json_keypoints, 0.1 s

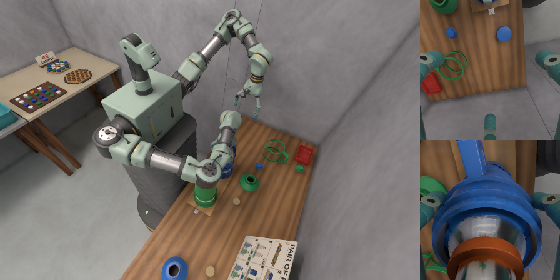R 346 158 194, 0 -1 -100, -80 60 -1, 109, tips 0 -67 148, 53 30 147, -53 29 147. L 370 331 399, 0 0 -100, -95 -32 0, 120, tips 0 68 147, 59 -34 147, -59 -34 147. Base. Camera 548 -416 1025, -29 56 -78, 86 51 4
{"right": {"points": [345.3, 159.8, 313.5, 397.2, 119.4, 194.1, 294.0, 197.5, 193.0], "thumb": [0.0, -66.6, 147.8], "index": [53.5, 29.6, 146.7], "middle": [-52.9, 29.2, 146.9]}, "left": {"points": [369.3, 331.2, 518.8, 303.3, 308.7, 398.6, 435.8, 353.7, 398.9], "thumb": [0.0, 68.0, 146.5], "index": [58.8, -34.3, 146.5], "middle": [-59.1, -33.5, 146.5]}, "base": [0.0, 0.0, 0.000]}

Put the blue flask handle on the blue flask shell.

{"right": {"points": [345.1, 160.0, 314.1, 399.2, 117.7, 194.8, 291.6, 199.2, 193.5], "thumb": [0.0, -70.2, 147.8], "index": [56.4, 31.7, 146.8], "middle": [-55.4, 30.6, 147.0]}, "left": {"points": [369.5, 331.3, 518.6, 303.5, 308.7, 398.4, 436.3, 353.9, 398.8], "thumb": [0.0, 67.9, 146.6], "index": [58.6, -34.2, 146.6], "middle": [-59.9, -33.3, 146.3]}}
